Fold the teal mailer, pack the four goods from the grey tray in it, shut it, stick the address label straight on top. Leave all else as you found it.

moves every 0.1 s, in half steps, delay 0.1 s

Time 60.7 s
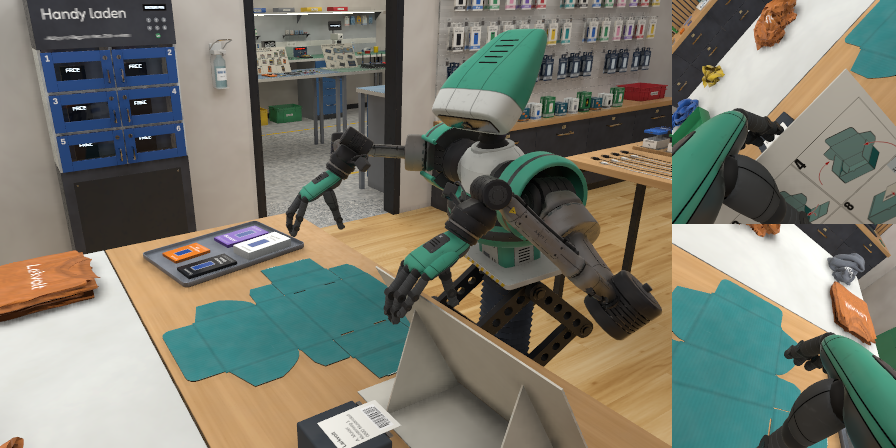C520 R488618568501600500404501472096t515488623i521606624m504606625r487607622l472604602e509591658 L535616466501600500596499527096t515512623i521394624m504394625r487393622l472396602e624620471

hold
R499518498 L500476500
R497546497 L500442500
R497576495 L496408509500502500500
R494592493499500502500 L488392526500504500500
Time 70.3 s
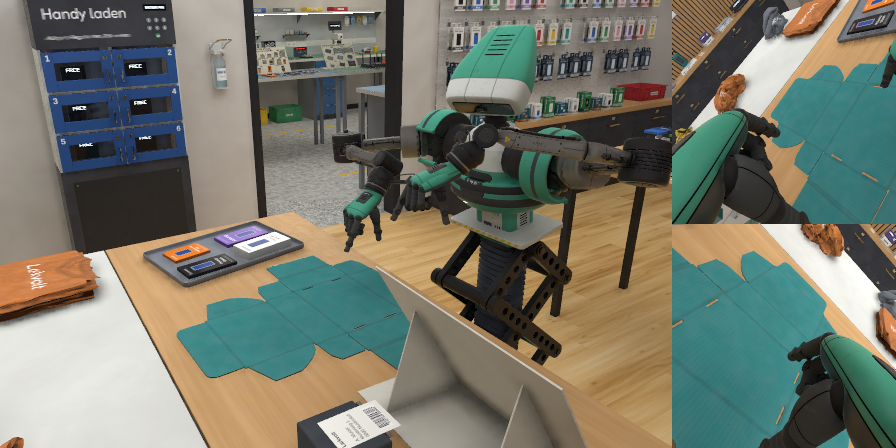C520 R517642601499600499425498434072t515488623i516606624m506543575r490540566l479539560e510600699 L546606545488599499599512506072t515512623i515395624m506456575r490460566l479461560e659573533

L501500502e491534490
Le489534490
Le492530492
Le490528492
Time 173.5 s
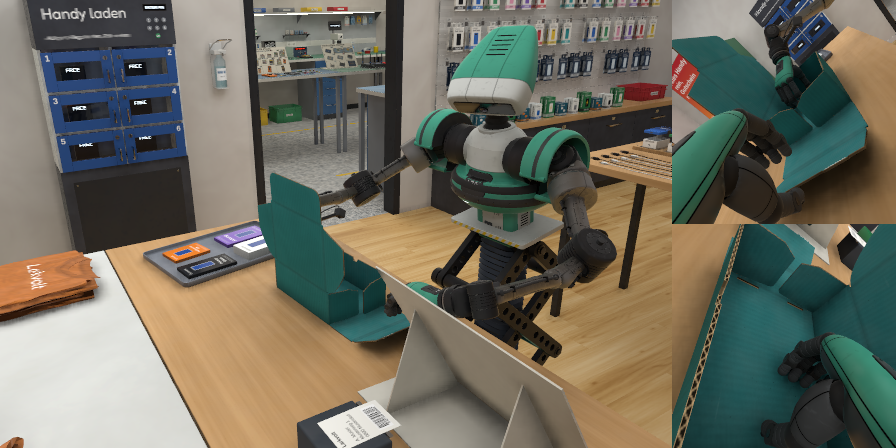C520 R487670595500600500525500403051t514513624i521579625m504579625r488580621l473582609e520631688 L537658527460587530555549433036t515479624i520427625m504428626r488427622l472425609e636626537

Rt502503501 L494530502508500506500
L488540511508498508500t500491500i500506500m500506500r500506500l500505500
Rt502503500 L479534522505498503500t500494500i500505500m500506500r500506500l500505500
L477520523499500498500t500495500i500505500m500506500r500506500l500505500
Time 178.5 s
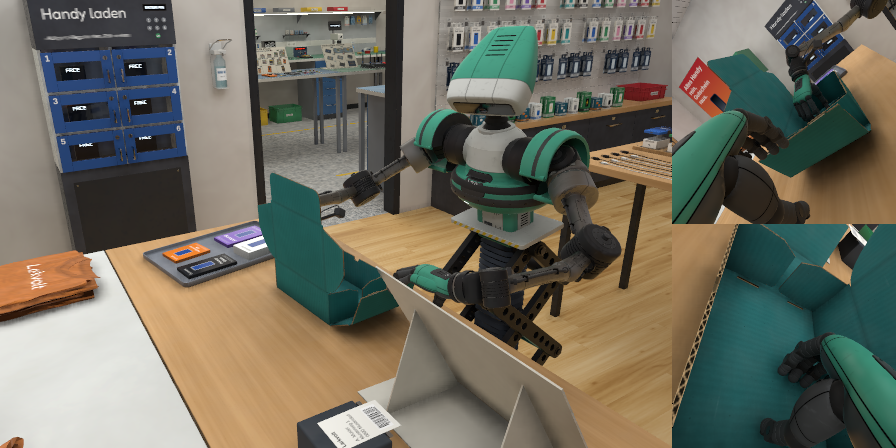C520 R487670595500600500525500403050t515514625i521579625m504579625r488580621l473582609e520631687 L540645523457583537554556437062t515492625i521415626m504415626r488414622l472413610e637623535

Rt502506500i500499501
hold
L496508499502500501500
L495536503513494511500
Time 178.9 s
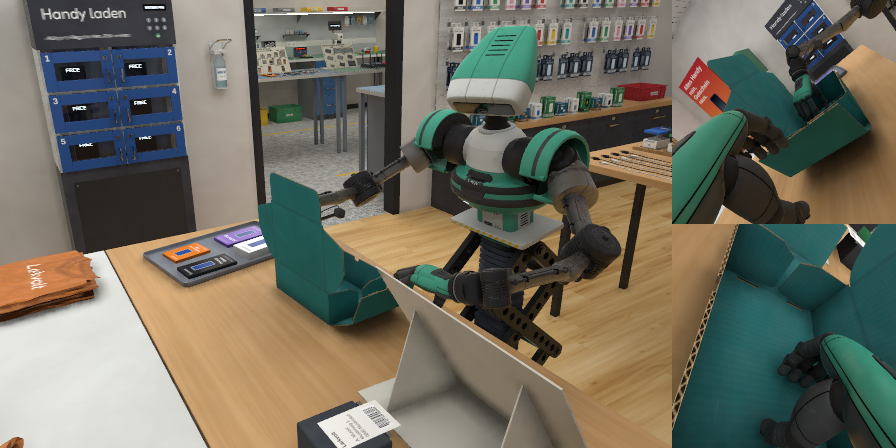C520 R487670595500600499525499403050t515514624i521579626m504579625r488580621l473582609e520631688 L540645523457583537554556437062t515492625i521415626m504415626r488414622l472413610e637623535

L494564510524490521500
L488576518519490518500
L481562522
L473536522502498501500
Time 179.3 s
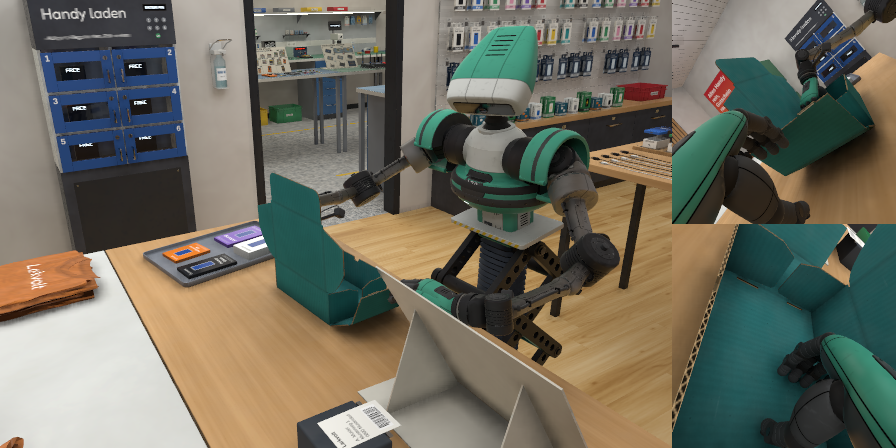C520 R487670595500600499525499403050t515514624i521579626m504579625r488580621l473582609e520631688 L538655526446573543550568447062t515492625i521415626m504415626r488414622l472413610e639632539

L470516520
Ri501500499 L468506527
L466502536501500502500e493504504
L464502543506502509500
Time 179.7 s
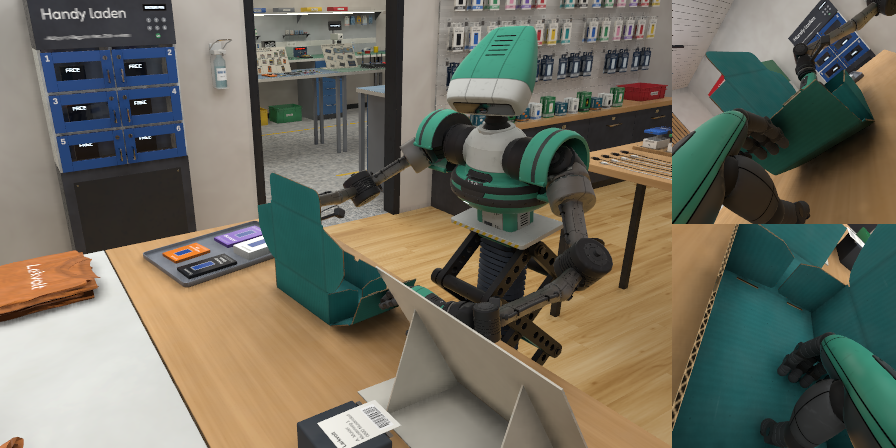C520 R487670595500600499525499403050t515514624i521579625m504579625r488580621l473582609e520631688 L533658532446572543550569447062t515492625i521415626m504415626r488414622l472413610e636634541

Ri500499500 L462500545514502515500
Rt501506501 L460502546517502516500
L460502546514500515500
Rm500500501 L462500545509500510500
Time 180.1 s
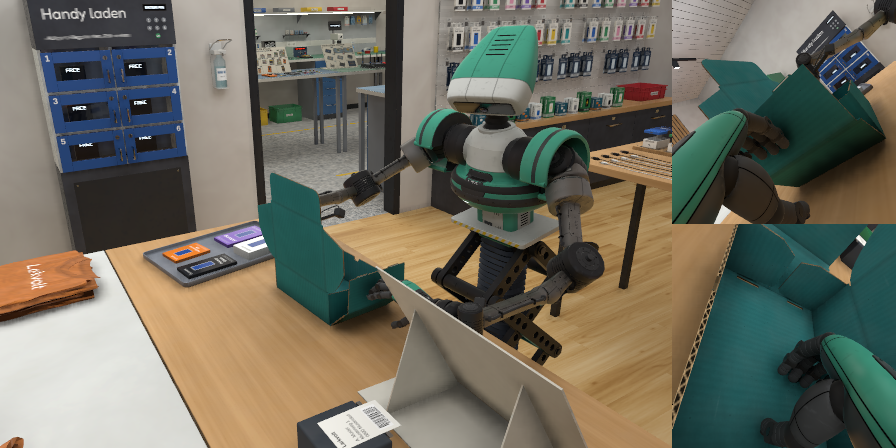C520 R487670595500600500524500403050t515514624i521579625m504579625r488580621l473582609e520631688 L527658540441564549544576452061t515492625i520416626m504415626r488414622l472413610e633637544

L464504545i501499500r500501500
L465502542503502505500t500495500i501502500m500502500
Ri500499501 L467500540504502507500t501490499i500506499m500503499r500502500l500502500
L473494532499502502500t501483498i500511499m500505499e490500503
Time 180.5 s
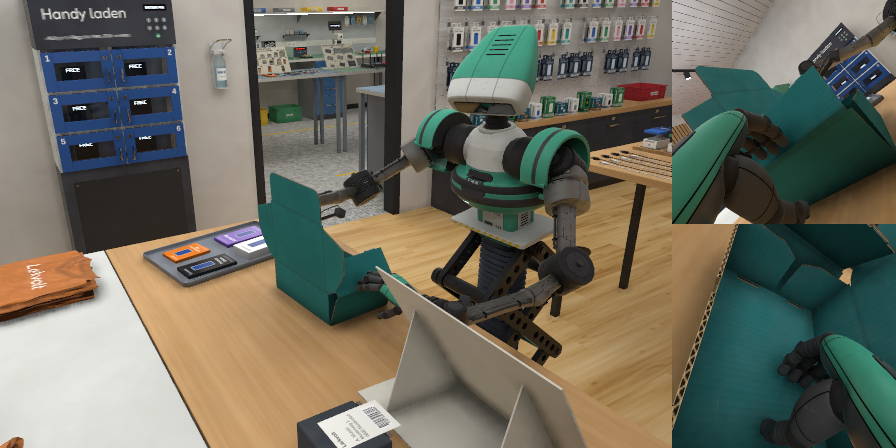C520 R487670595500600500524500403050t515514625i521579625m504579625r488580621l473582609e520631687 L520656550437557553538582457060t515489625i521413626m504416626r488415622l472413610e629641549

L477490524492502494500t501483498i500513499m500506499r500502500l500502499e495486489
Rm500501500 L478488518488504487500t499507500i501502500m500499500l500500499e492480484
L476490521486506485500t499513501
Rt501506500i500500499 L475492521481506482500i501497501
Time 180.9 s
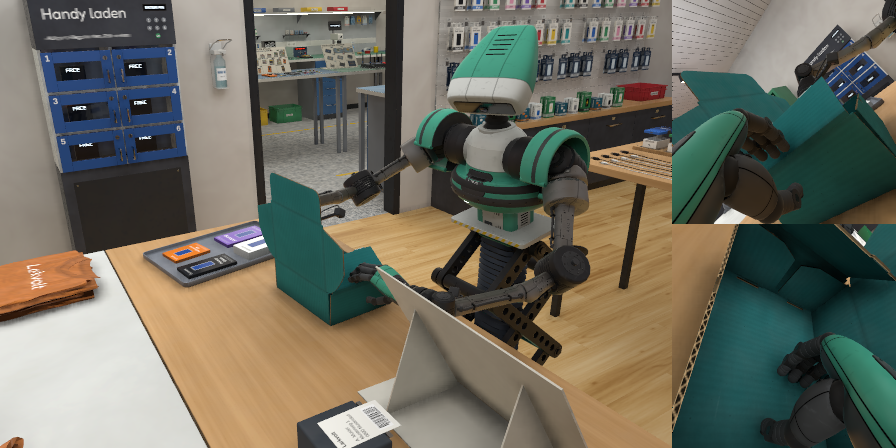C520 R487670595500600500524500403050t515515625i521579626m504579626r488580621l473582609e520631688 L516654555439561551539579453040t516476623i520421625m504421625r488417622l472415609e628639547

Rt501506499 L472492526477506481500i501497501
Ri500501500 L472498528471506483500l500501500
L473502532468506488500m500501500r500501500
L475506529462506487500i500501500
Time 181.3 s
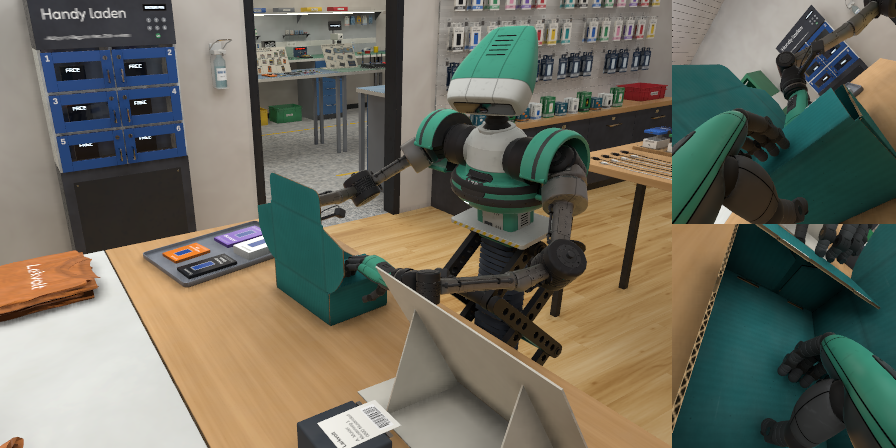C520 R487670595500600500524500403050t515514624i521579625m504580625r488580621l473582609e520631688 L512652560450576542545564438056t515489624i521417626m504417625r488417622l472415609e623633544

Rm500499500 L476510527459504486500t500497500i500499500m500502500r500503500l500503500
Rt502506500 L482514517458504488500t500496500i500501500m499500500r500505500l500505500
L488520509459504492500t501492500i500503500m500501500e490468486
L493522504457498495500
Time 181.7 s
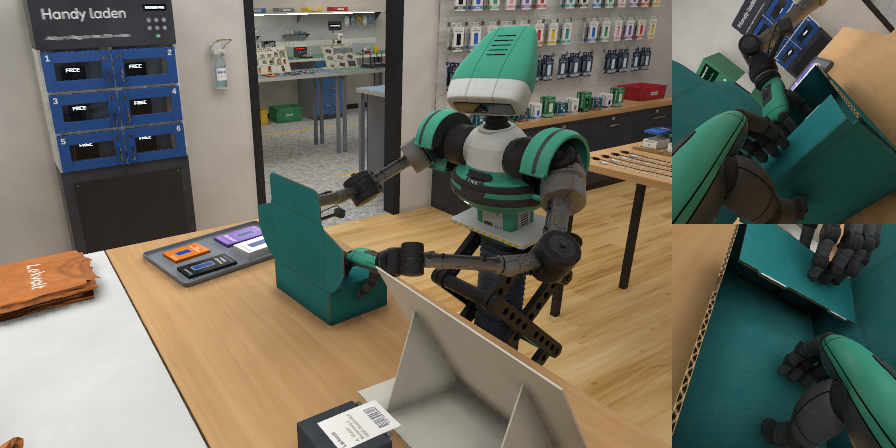C520 R487670595500600499525499403050t515515624i521579625m504580625r488580621l473582609e520631688 L509654564458588520547540421053t515486624i521417626m504419625r488421622l473419609e619627541

L495524503456492497500t500493500i500504500m500502500r500502500l500502500
L496528501459488500500i500504500m500503500r500503500l500503500
L498528499461488502500t500495500i500504500m500503500
L498526499466488505500t501495499i500504499m500503500r500503500l500503500
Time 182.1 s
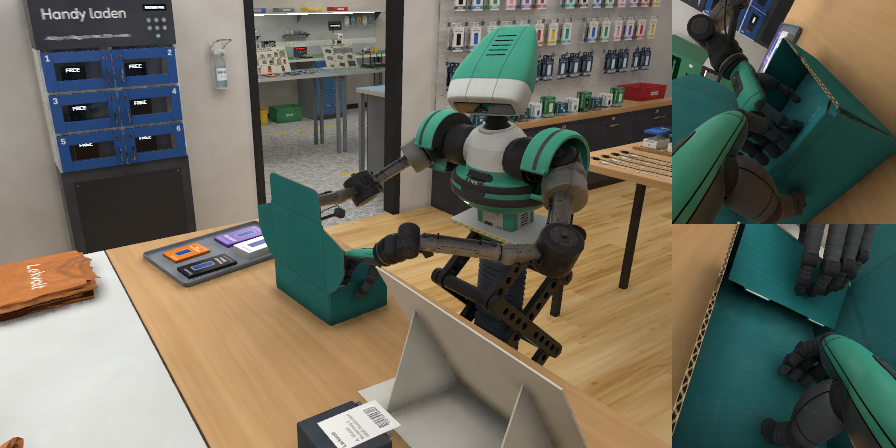C520 R487670595500600499525499403050t515515624i521579625m504580625r488580621l473582609e520631688 L509659564458591491552516416044t515481624i521421626m504421625r488424622l473422609e621623539

Rt502505501 L497524497469490508500t501495499i500505499m500503500r500503500l500503500
L499522496476492510500t500495499m500503500r500503500l500503500
Ri500501501 L499518496480494511500t500495499i500504500m500503500r500503500
L500516494485496512500t500494499i500504500m500503500l500502500
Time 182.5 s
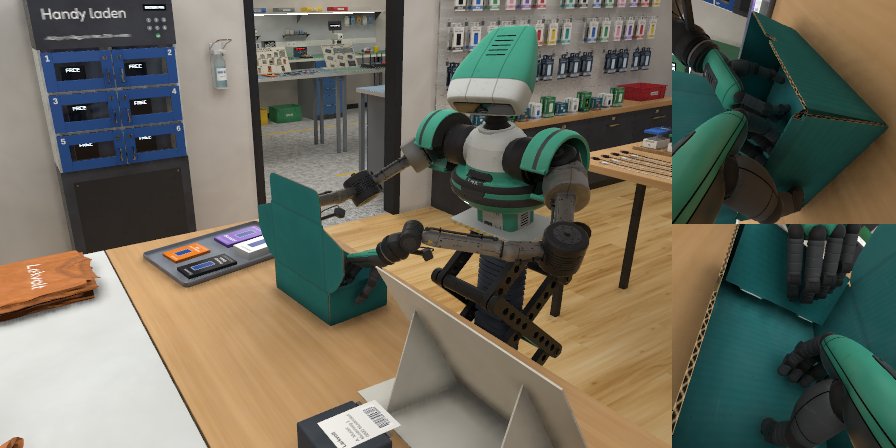C520 R487670595500600500525500403049t515515624i521579625m504579625r488580621l473582609e520631688 L509662563454584471557502418036t515477623i521425625m504425625r488428622l473426609e624623538

Ri500502500 L500516494488498511500t501493499i500505500m500503500r500502500l500502500
Lt501492499i500505500m500503500r500502500l500502500
Lt501492499i500506500m500503500r500502500l500502500
Rt502504500 Lt502491498i500508499m500504499r500503500l500503500
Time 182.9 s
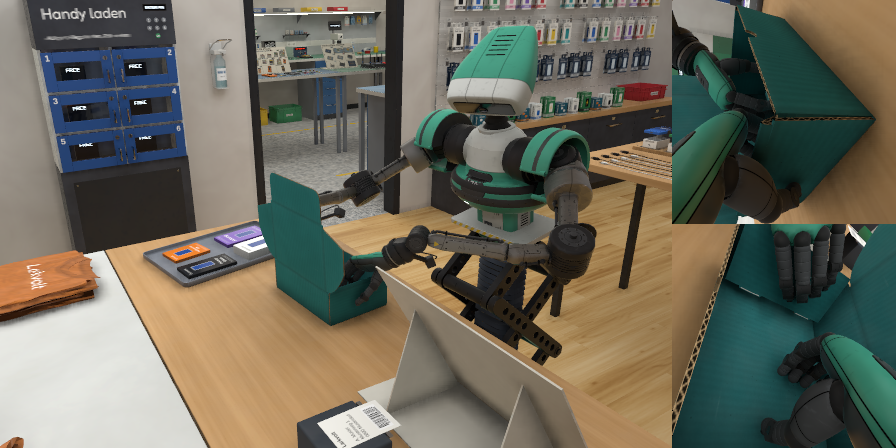C520 R487670595500600500525500403049t515515625i521579625m504579625r488580621l473582609e520631688 L510663563449579465558501418029t514472623i521428625m504429625r488430622l473428609e627624537

Lt502490498i500509498m500504499l500503500
Lt502489497i500510498r500503500l500503500
L495508495t502487497m500503500
Rt502504500 L496510493t502486497i499510498
